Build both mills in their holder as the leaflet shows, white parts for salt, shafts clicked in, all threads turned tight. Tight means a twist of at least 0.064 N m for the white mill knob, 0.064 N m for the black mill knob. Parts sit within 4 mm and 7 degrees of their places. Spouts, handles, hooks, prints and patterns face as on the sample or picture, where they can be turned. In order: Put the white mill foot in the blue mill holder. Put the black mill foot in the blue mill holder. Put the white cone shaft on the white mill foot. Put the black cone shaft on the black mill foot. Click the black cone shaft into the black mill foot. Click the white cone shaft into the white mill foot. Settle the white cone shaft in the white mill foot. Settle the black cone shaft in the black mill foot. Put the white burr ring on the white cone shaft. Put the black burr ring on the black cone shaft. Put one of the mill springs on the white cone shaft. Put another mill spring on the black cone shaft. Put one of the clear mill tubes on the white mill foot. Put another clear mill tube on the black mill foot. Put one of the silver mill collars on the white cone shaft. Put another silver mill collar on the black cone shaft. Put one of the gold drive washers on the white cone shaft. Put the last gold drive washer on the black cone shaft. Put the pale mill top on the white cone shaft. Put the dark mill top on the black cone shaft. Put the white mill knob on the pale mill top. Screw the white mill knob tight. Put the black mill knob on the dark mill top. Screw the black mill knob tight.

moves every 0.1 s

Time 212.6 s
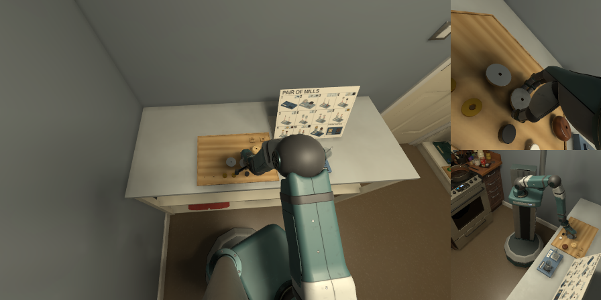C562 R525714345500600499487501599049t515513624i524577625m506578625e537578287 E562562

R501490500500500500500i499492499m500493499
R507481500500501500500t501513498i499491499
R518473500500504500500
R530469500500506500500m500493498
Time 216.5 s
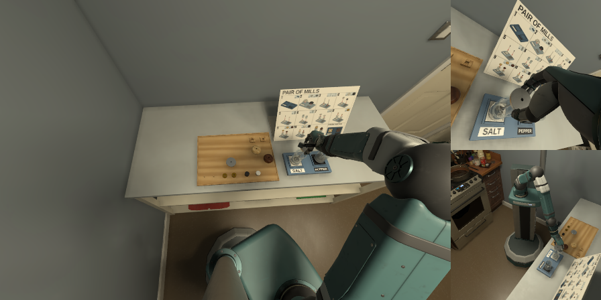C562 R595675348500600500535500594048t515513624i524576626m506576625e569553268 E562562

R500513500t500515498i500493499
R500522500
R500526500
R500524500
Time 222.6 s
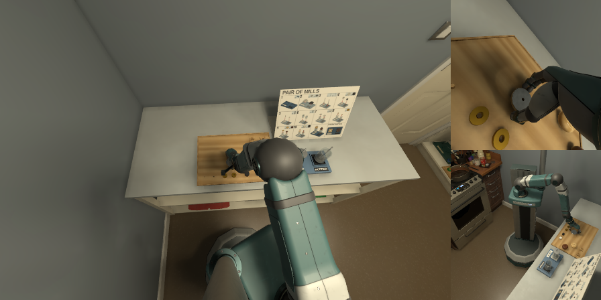C562 R506714345500600500474500596060t516510624i524585626m506584625e527580286 E562562

Rt500504500i500496500m500495500
Rt500504500i500496500m500495500
Rt500504500i500496500m500495500
Rt500499500i500495500m500501500
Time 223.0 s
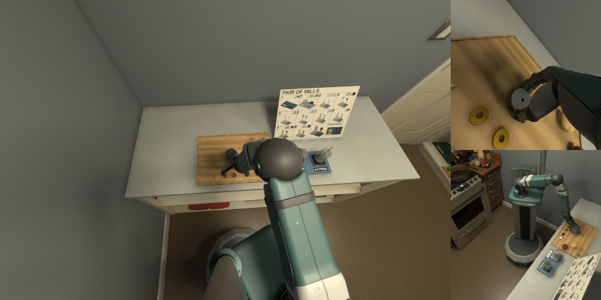C562 R506714345500600500474500596052t516512624i524580626m506579625e526580286 E562562

Ri500495500m500501500
Ri500494500
Ri500494500
Rt500504500i500498500m500498500
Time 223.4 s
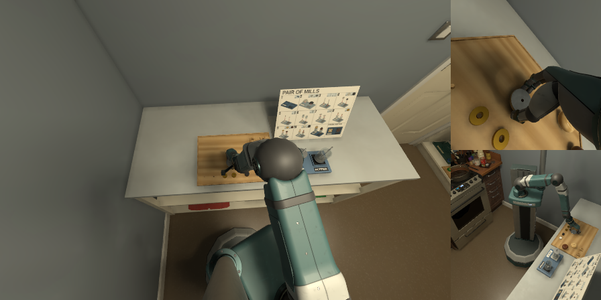C562 R506714345500600500474500596052t515511624i524575626m506580625e527580286 E562562

Rt500510499i499497499m500496499
Rt501516499i499495499m500494499
R501497500m500494499
R502490500t501514499i499491499m500493499
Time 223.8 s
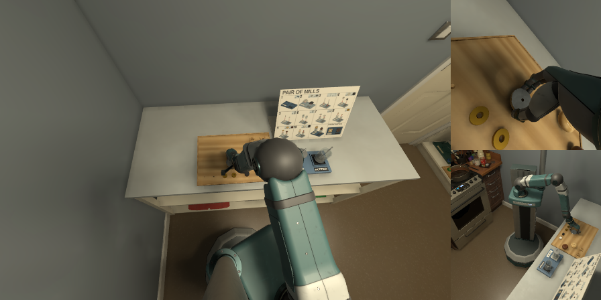C562 R506714345500600500474500596048t515514625i524576626m506578625e527580286 E562562

R510482500500502500500i499491498
R522477501500504500500
R535474501500507500500t501514498
R543474501500509500500
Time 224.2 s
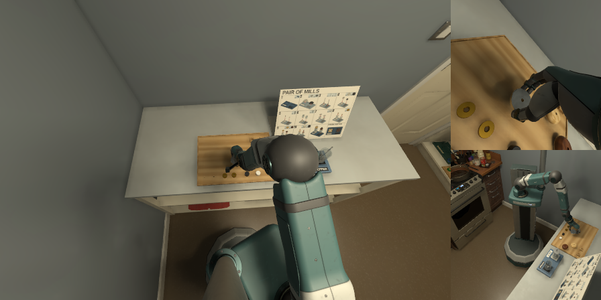C562 R514705346500600500479500598048t515513625i524575625m506577625e532572283 E562562

R548475501500510500500
R549476501500510500500
R550475501500510500500
R551475501500510499500
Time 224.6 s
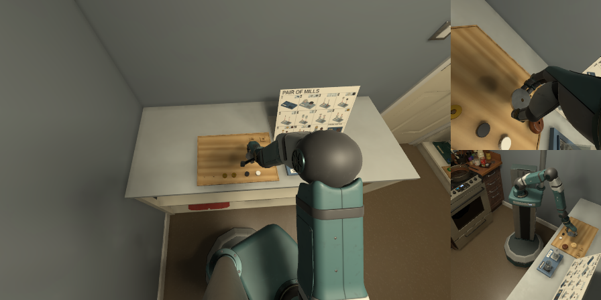C562 R534695346499600500494500600048t515513625i524575625m506577625e543563279 E562562

R551475502500510499500
R550476501500510500500
R550476501500510500500
R550475501499510500500
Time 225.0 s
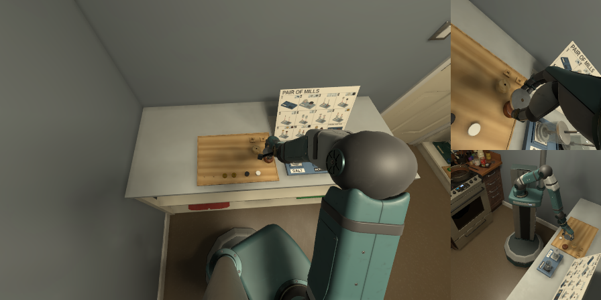C562 R554685347499600500509500600048t515513625i524575625m506577625e553556274 E562562

R551475501500510500500
R551475501500509499500
R551476501500509499500
R552477501500510500500
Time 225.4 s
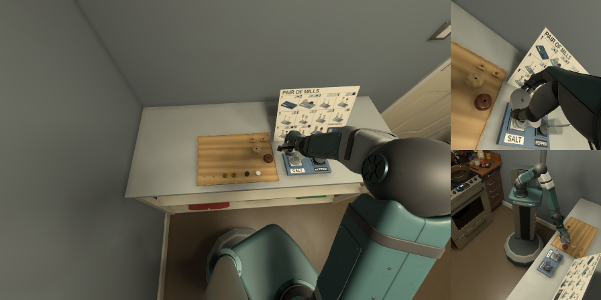C562 R575674348500600500522500598048t515513625i524575625m506577625e561551268 E562562

R553480501500510500500
R553482501500509500500
R554485501500509499500
R554487501500509500500
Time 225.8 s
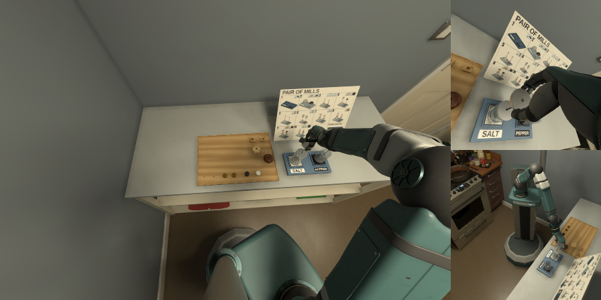C562 R597667350500600500536500593048t515513625i524575625m506577625e568550264 E562562

R555488500500509500500
R555488500500509500500
R550488500500508499500
R542490500500506499500
